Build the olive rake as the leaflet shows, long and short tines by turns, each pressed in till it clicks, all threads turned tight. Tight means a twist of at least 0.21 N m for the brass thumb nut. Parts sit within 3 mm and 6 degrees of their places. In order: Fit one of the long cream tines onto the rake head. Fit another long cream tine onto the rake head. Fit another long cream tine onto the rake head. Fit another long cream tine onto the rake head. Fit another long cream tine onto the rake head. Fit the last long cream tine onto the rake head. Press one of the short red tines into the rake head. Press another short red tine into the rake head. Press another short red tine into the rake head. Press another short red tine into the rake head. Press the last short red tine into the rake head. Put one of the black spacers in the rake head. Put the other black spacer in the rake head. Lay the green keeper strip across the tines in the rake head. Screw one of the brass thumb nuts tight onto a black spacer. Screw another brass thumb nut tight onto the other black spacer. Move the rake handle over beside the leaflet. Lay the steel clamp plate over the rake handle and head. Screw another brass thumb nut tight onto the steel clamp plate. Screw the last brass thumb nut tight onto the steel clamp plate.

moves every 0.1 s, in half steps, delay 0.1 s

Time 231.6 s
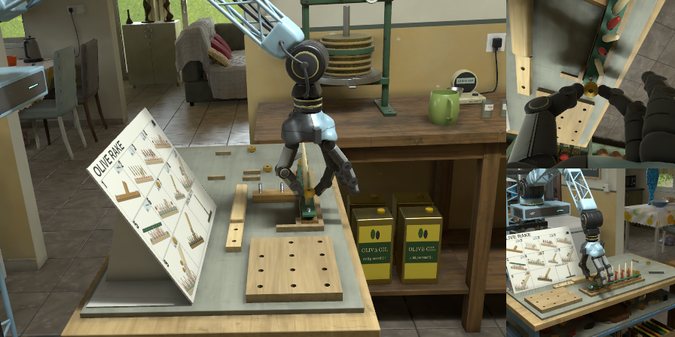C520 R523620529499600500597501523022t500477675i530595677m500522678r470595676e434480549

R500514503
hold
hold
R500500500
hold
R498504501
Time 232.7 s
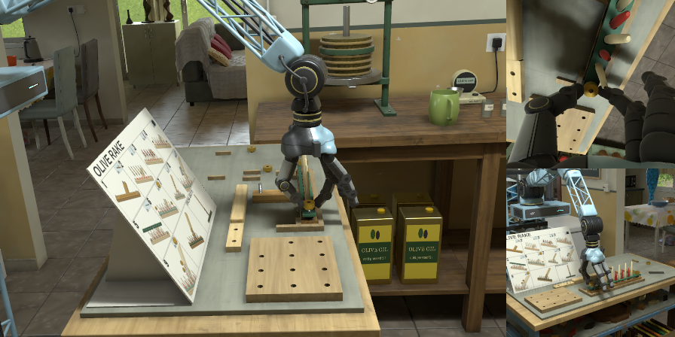C520 R523625529499600500597501523022t500477675i530595677m500522678r470595676e436483549

hold
R502502499500542500500t500507498m500490497
R502502499502584499500t500502499m500497499
R503500500502598499500t500501500m500499500
R503500500500598500500t500501500
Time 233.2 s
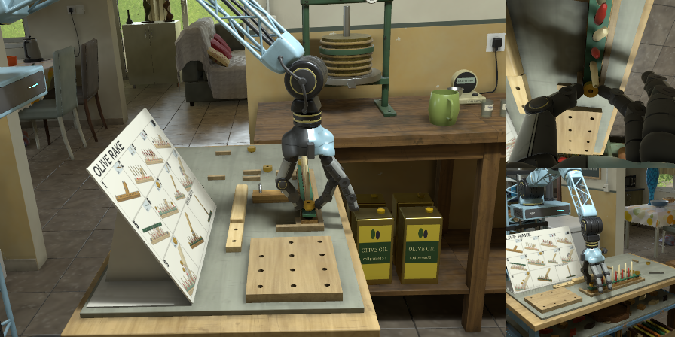C520 R523625529500600500599500484023t500476675i530595677m500522678r470595676e436483554

R502502499500598500500t500501500m500501500
R503502500500596500500t500500499
R502502499500572500500t500499499m500503500
R502502499500500500500
R502500499499432498500
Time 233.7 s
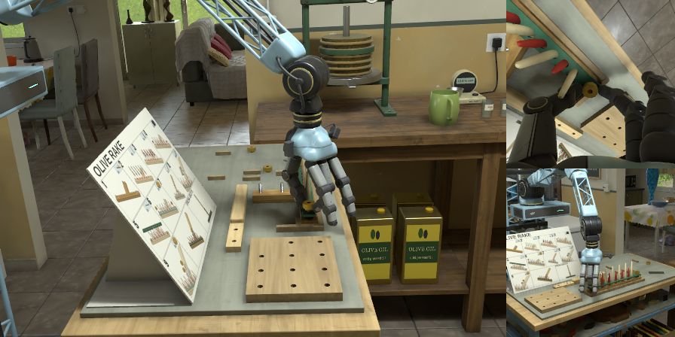C520 R523626529500600500561500421027t500474675i530595677m500524678r470595676e438485560

R500498497499404498500e495492471
R499498498498402501500
R500500500498404501500
R499500498500404500500m500499500
R499500498500402500500
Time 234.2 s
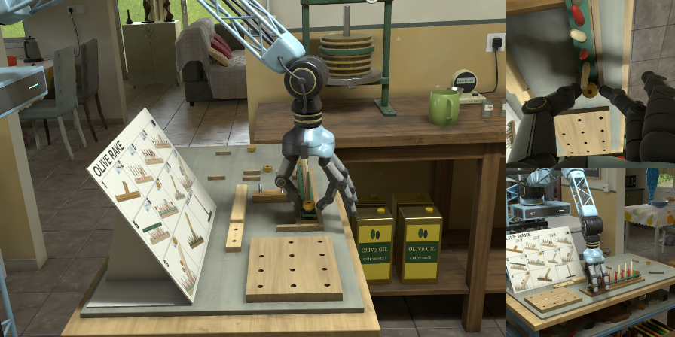C520 R523626529500600500600500497029t500473675i530595677m500525678r470595676e436483551

R500500500500402500500i500502499r500502499
R500500500500404500500t500501501i500530480m500497500r500530481
R499498498500404500500t500499501m500498500
R500498500500426500500t500503500i500521486m500494498r500521486
R500500500500500500500t500506498i500499501m500489496r500501499
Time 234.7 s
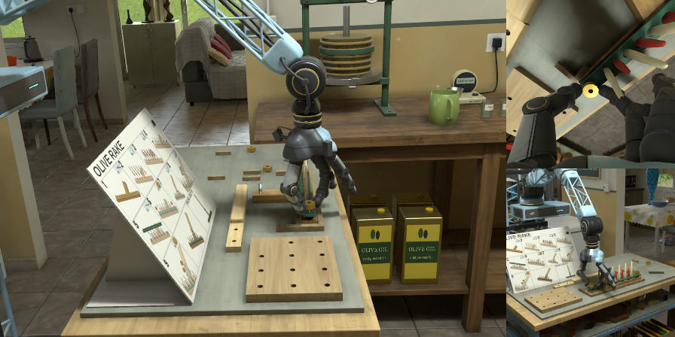C520 R523626529500600500565500576027t500473676i530619661m500524678r470620661e434483541

R500500500500568500500i500492506m500489496r500493506
R500500500500596500500t500506498m500489497r500492506
R500498500500600500500i500492506r500494505
R500498500500598500500i500492505r500495504
R500500500500596500500t500506498i500492505r500495504
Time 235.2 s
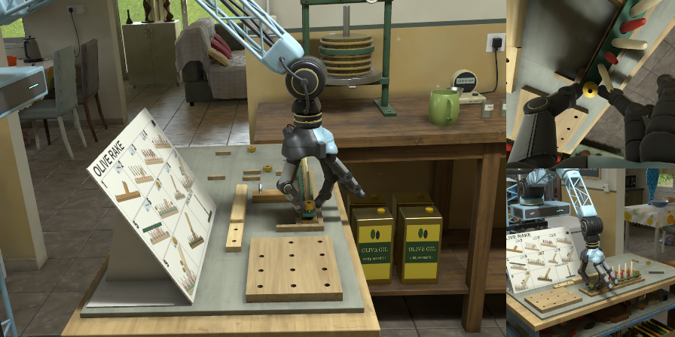C520 R523626529500600500598500521022t500475675i530612667m500521677r470612667e436483550

R500500500502598499500i500492505m500490497r500497502
R500500500502598499500i500492505r500498501
R500500500500596500500t500504499i500497502m500495498r500501499
R501500502500596500500t500501500i500503498m500499500r500503498
R501498502500572500500t500499500m500501500
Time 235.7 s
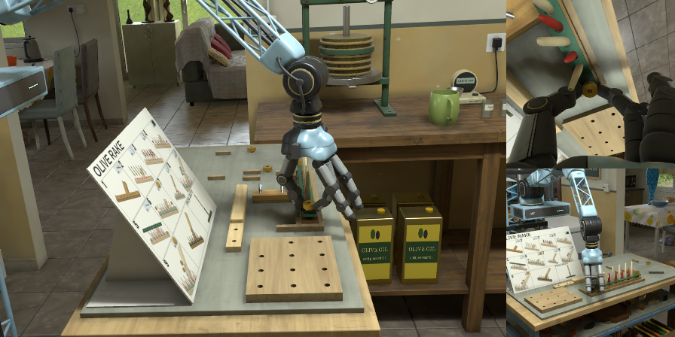C520 R523626529500600500576500435022t500475675i530602673m500520677r470605672e437484560

R500500500500500500500m500501500
R500500500500434500500t500499500m500501500
R499500498498406501500i500501499
R499500498498400501500e495494468
R500500500500400500500
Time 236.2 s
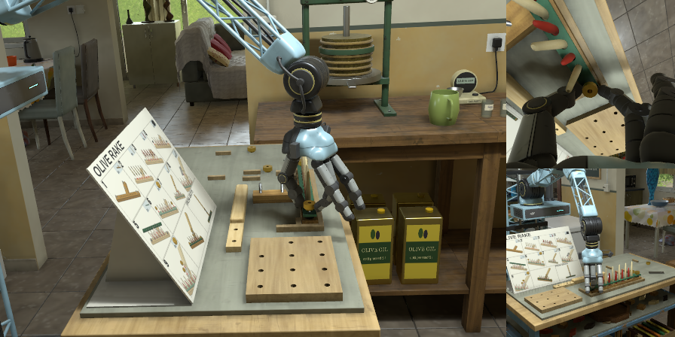C520 R523626529500600500592500461026t500473675i530607670m500523678r470608670e437484555

R500500500500402500500
R499500498500404500500
R498498501500404500500i500507496m500501500r500508494
R499498498500404500500t500502500i500518487r500517487
R499500498500404500500t500501500i500516489m500496499
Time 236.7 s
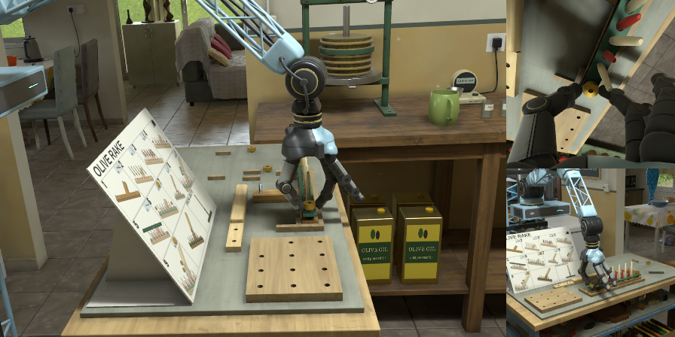C520 R523626529500600500587500550027t500473675i530610668m500524678r470610669e435483544

R500500500500428500500t500504499i500506495m500491498r500509492
R500500500500500500500t500506498i500494505m500487496r500498501
R499500498500568500500i500491508r500492506
R500500500500596500500t500506498i500493505m500489496r500493505
R500498500500598500500i500495503r500496503
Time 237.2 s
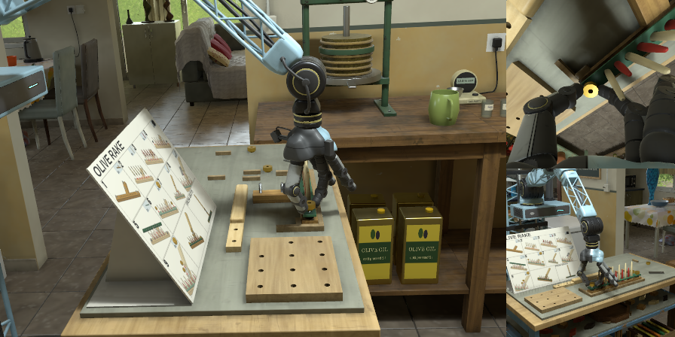C520 R523626529500600500583500556022t500476675i530614666m500521677r470612668e435483545

R500498500500598500500i500494504
R500498500500598500500i500493505r500501499
R500498500500598500500i500492505
R500500500502596499500i500496502m500490497
R500500500502596499500t500503499i500500499m500494498r500502499
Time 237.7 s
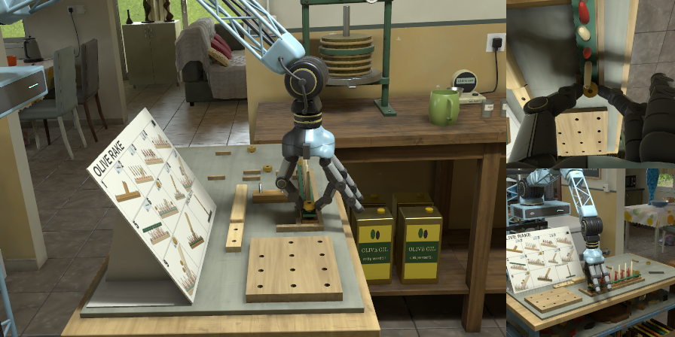C520 R523626529500600500594500467021t500476675i530604673m500520677r470605672e437484556

R500498500500598500500t500501500i500505497m500499500e506510546
R500498500500574500500t500499500m500501500
R500500500500498500500
R499500498500432500500t500499500m500501500
R500500497500406500500
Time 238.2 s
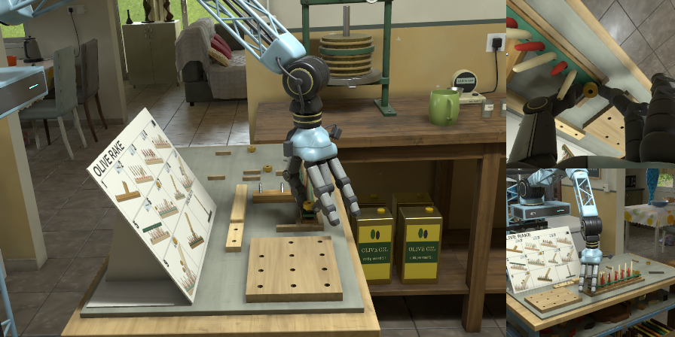C520 R523626529500600500572500430024t500474675i530608670m500522678r470606671e437484559

R500500500498402501500
R500500500498402501500
R500500500500402500500
R498500501500402500500i500502499m500501500r500503498
R498498501500402500500i500507495m500502500r500508494
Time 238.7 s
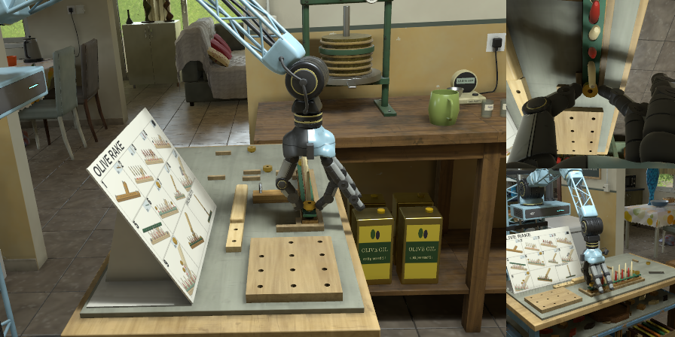C520 R523626529500600500599500515026t500473675i530608670m500523678r470607671e436483548

R500498500500404500500t500502500i500516487m500501500r500518486
R499500498500404500500t500501500m500497499
R499500498500428500500t500503499i500509492m500492498r500511491
R500500500500500500500t500500501i500507493m500499501r500506495
R500500500500568500500t500500501m500499500
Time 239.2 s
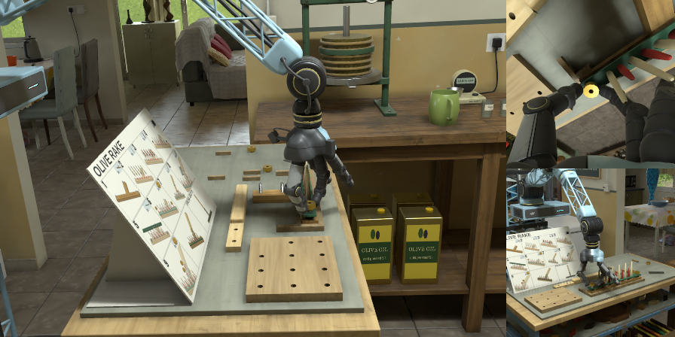C520 R523626529500600500561500579025t500475675i530619662m500523678r470622659e434483541

R500500500500596500500t500503499i500504496m500495498r500499501e508498545
R500500500502598499500t500506498i500499500m500490496r500494505
R500500500502598499500i500496503r500492506
R500498500500598500500t500507498i500495504m500490497r500492507
R500498500500596500500i500496503r500492506
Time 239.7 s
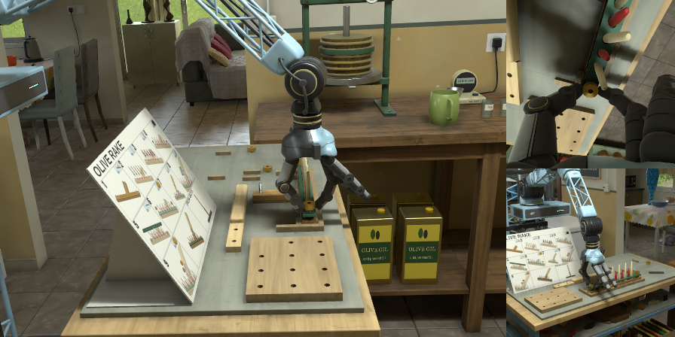C520 R523626529500600500600500503023t500476675i530613667m500522677r470617663e436483552

R500498500500596500500t500506499m500491498
R500498500500596500500t500502499i500501500m500497499r500499500
R500498500500596500500t500499500i500502499m500501500r500504497
R500498500500568500500r500505496
R500500500500528500500t500499500m500501500
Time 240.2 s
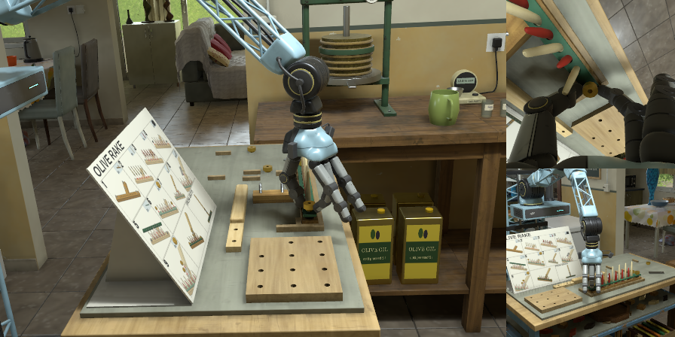C520 R523626529500600500565500424025t500474676i530611668m500522678r470614665e438485561

hold
hold
hold
Rt500501499
R500500500500488500500
R499500498500452500500
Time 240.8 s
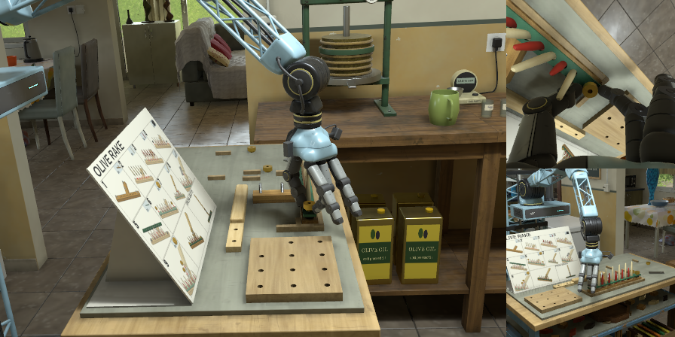C520 R523626529500600500562500421027t500473675i530612668m500523678r470616664e438485561

R499500498500418500500
R499500498500404500500e494492467
R499500498500402500500
R500500500500404500500
R500498500500404500500m500500499
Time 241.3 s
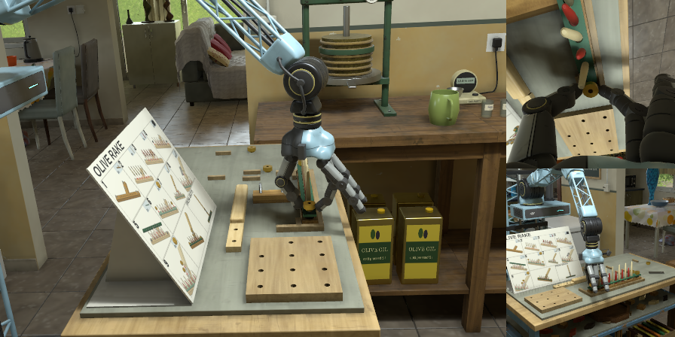C520 R523626529500600500599500488027t500474675i530612668m500524678r470617663e436483552

R499498498500404500500
R500500500500402500500t500499501i500509493m500499500r500508493
R500500500500402500500t500502501i500513489m500502501
R499500498500406500500t500501500i500510491m500497499r500506496
R499500498500462500500t500504499i500502498m500492498r500496503
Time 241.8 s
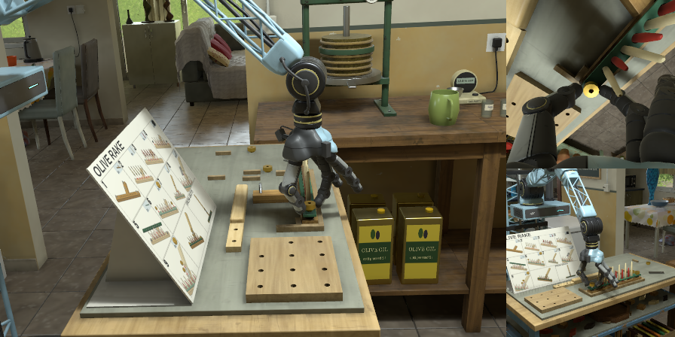C520 R523626529500600500570500572027t500474676i530620661m500525678r470623658e434483541

R500500500500540500500t500506498i500496503m500487496r500492506
R501500502500588500500i500494505r500492506
R499498498500600500500t500505499i500494505r500492506
R499498498500598500500t500506498i500496503m500490497r500492505
R499500498500598500500i500497502r500492505
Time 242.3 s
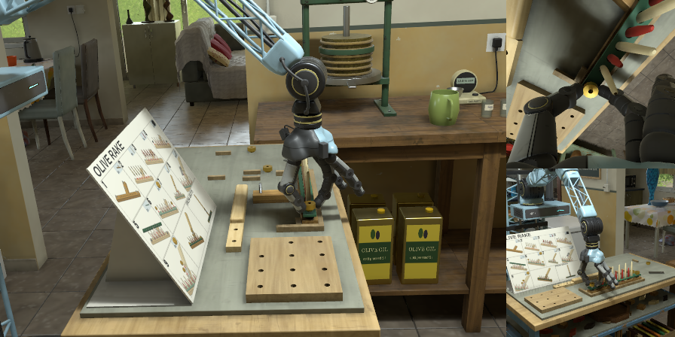C520 R523626529500600500595500530022t500477675i530612668m500522677r470614665e436483548

R499500498500598500500i500497502r500492505
R500498497500598500500r500493504
R500498497500596500500t500504499m500492498r500496503
R500500500500596500500t500502499i500501500m500497499r500501499
R499500498500594500500t500501500m500501500r500504497e507510543
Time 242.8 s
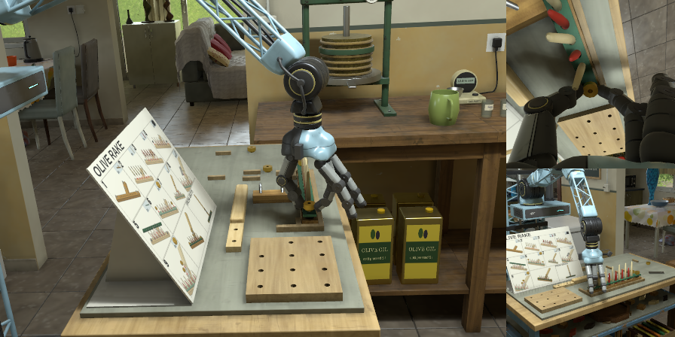C520 R523626529500600500582500443022t500476675i530609670m500521677r470604671e437484559

R500500500500540500500t500500499
R500500500500460500500m500502500
R500500497500414500500t500499500
R500498497499402498500r500501500
R500498500499402498500
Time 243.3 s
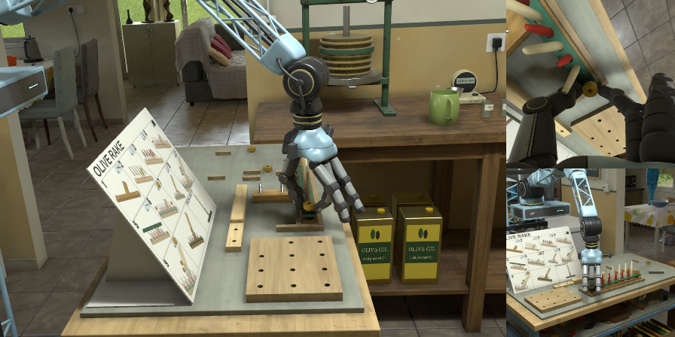C520 R523626528500600500588500452026t500474675i530608670m500523677r470608668e437484556

R500500500498402501500t500501500
R500500500498402501500
R500500500500402500500
R498498501500404500500t500500501i500516487m500500501r500516489
R499500498500404500500
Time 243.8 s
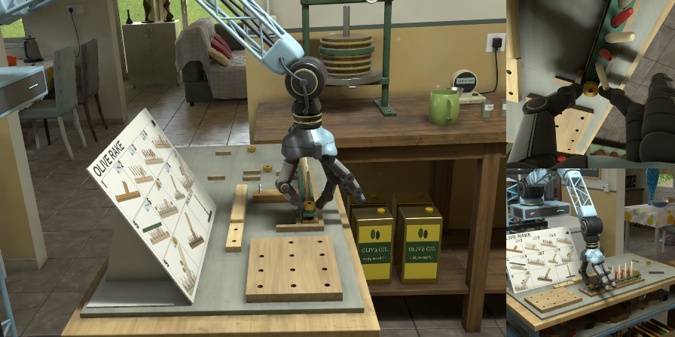C520 R523626529500600500591500542027t500474675i530609670m500524678r470609668e435483545

R498500501500406500500t500502499i500513489m500494498r500510493
R500500500500462500500t500506498i500503498m500489496r500496503
R500500500500540500500t500508498i500496503m500487496r500493506
R500500500500586500500i500493505r500492506
R499498498500598500500i500492506r500492506e509500547
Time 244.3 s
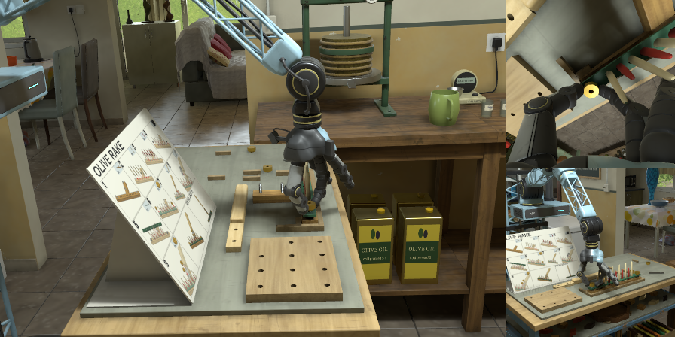C520 R523626529500600500577500563022t500477675i530617664m500522677r470618663e435483544

R499498498502600499500i500492505r500492506
R502500499502598499500i500492505r500492505
R502500499501598502500t500504498m500491497r500492505
R500500497501598502500t500504499i500493504m500493498r500495503
R500500500500596500500t500502499i500495503m500495498r500497502
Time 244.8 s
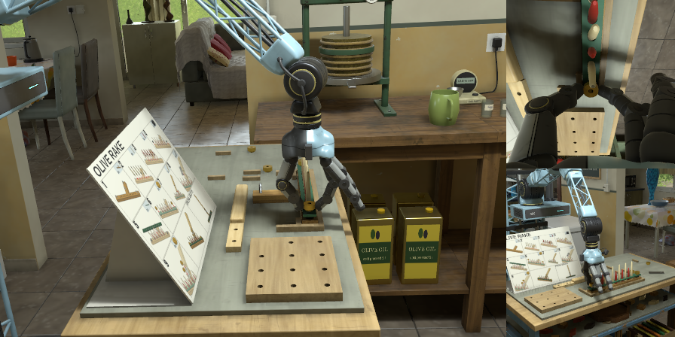C520 R523626529500600500597500476022t500476675i530606671m500521677r470606671e437484555

R500500500500596500500t500502500i500499500m500499500r500501500
R500500500500594500500t500501500i500504498m500501500r500502499
R500500500500540500500t500501500m500501500
R500500500499460498500t500500499m500502500r500501499
R502500499499414498500
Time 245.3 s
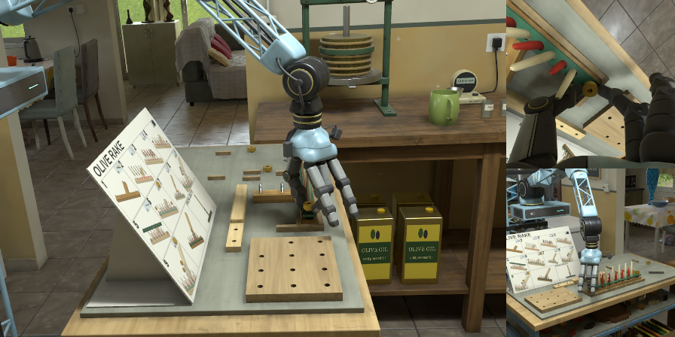C520 R523626529500600500566500425024t500475676i530607671m500522678r470607671e437485560

R499500498498402501500t500499499m500502500e495494468
R499500498498400501500
R500500500500402500500
R500500500500404500500i500502498r500502498
R500500500500402500500t500499500i500509493m500501500r500509493
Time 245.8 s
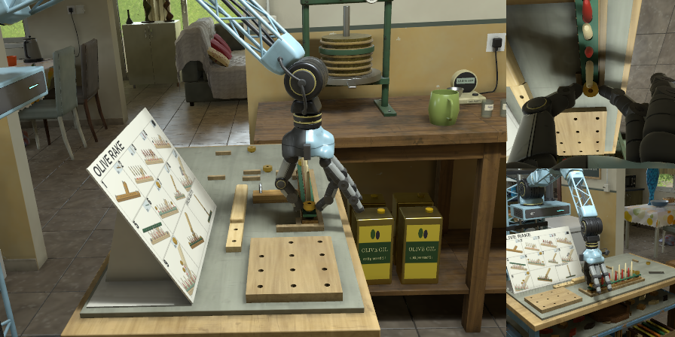C520 R523626529500600500600500506027t500474675i530607671m500524678r470607670e436483550

R500500500500402500500t500499501i500518486m500499500r500517487
R499498498500404500500t500498501m500500501
R499498498500406500500t500502500i500508494m500495499r500508494
R500500500500462500500t500505498i500495504m500491497r500495504
R500502500500540500500t500507498m500488496
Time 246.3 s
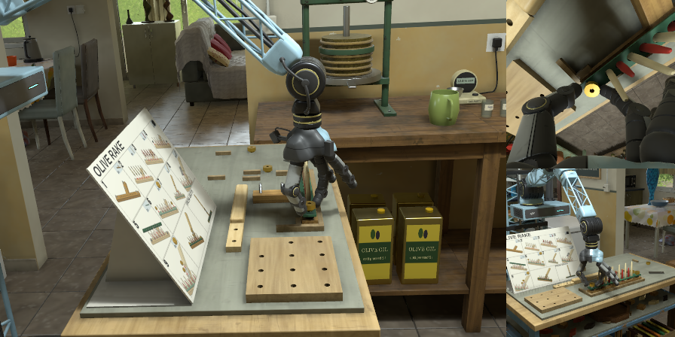C520 R523626529500600500560500580028t500473676i530623658m500524678r470623658e434483540

R498500501500586500500i500492506r500492506
R499498498500598500500t500505499i500492506m500490497r500492506
R499498498500600500500i500492505m500490497r500492506
R500498500500598500500i500492505r500492505
R500498500500598500500t500505499i500492505r500492505
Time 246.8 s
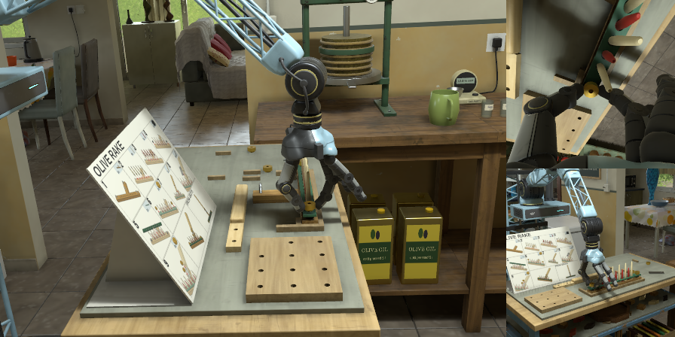C520 R523626529500600500599500513022t500477675i530611668m500522677r470611668e436483551

R500500497502598499500i500492505m500490497r500492505e508506545
R499500498502598499500t500503499i500496502m500494498r500497502
R500500500500596500500t500501500i500503498m500499500r500503498
R500500500500584500500t500500499m500501500r500505497
R500500500500548500500i500505497m500502500
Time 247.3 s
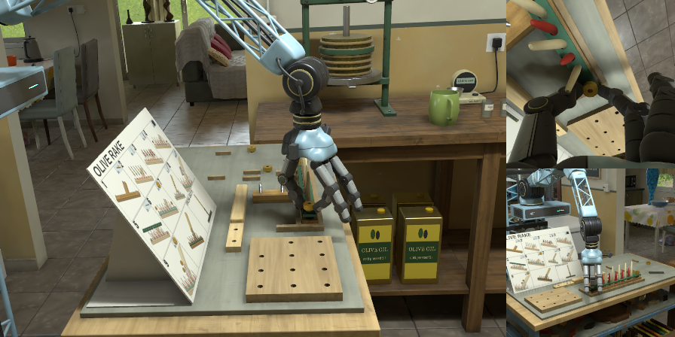C520 R523626529500600500571500429023t500475675i530605671m500521677r470605671e438485562

R500500500t500500499m500502500
hold
hold
R500498500500460500500
R500500500500418500500
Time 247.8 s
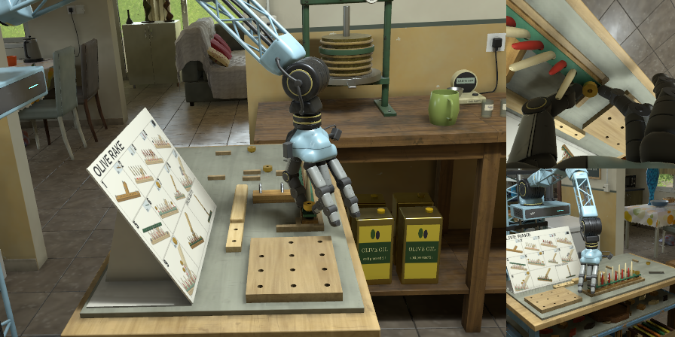C520 R523626529500600500564500423026t500474675i530608669m500523677r470609669e438485561

R500500497500402500500
R499500498498402501500
R500500500500404500500t500501500
R498500501500404500500
R499500498500404500500i500501499r500501499
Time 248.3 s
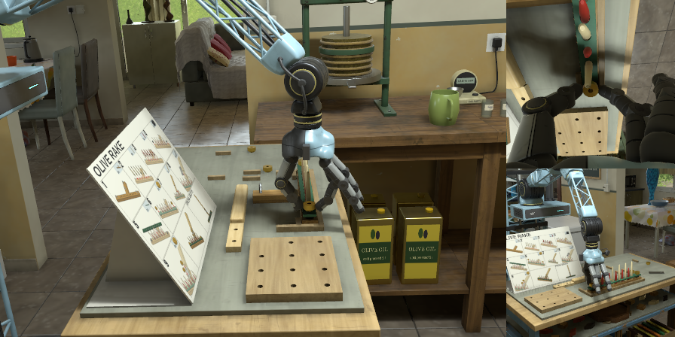C520 R523626529500600500600500503026t500475674i530608669m500523677r470609669e436483550

R500498500500404500500t500497502i500510493m500502501r500509494
R498500501500404500500t500501501i500516488r500516488
R497500500500402500500t500500501i500514490m500497499r500513489
R500500500500446500500t500504499i500504498m500491498r500505496
R502500499500526500500t500507498i500492506m500486496r500496503
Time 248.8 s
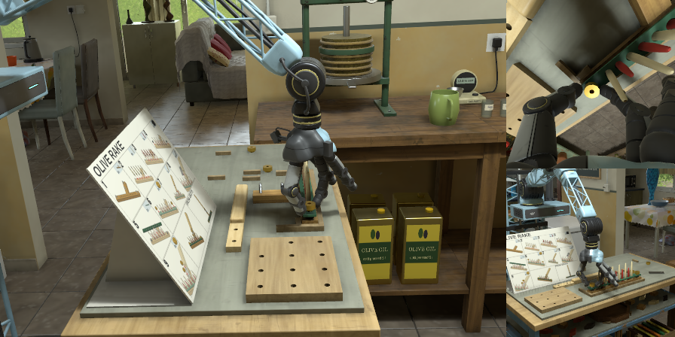C520 R523626529500600500561500579027t500474676i530623658m500525678r470621660e434483540

R500500500500580500500i500493506m500487496r500493505
R499498498500598500500t500506498i500491507m500488496r500491507
R499498498500600500500i500496503r500492506
R499498498500600500500i500496503r500492505
R500498497500598500500
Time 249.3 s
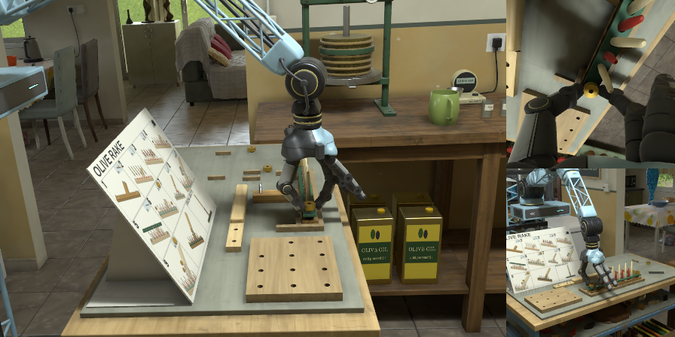C520 R523626529500600500599500517021t500477675i530610669m500522677r470611668e436483550

R500498497500598500500i500498501r500495503e509506547
R499498498500598500500m500490497r500494503
R500500500500598500500t500503499i500501500m500496499r500498501
R500500500500596500500t500501500m500501500r500502499
Rt500500499
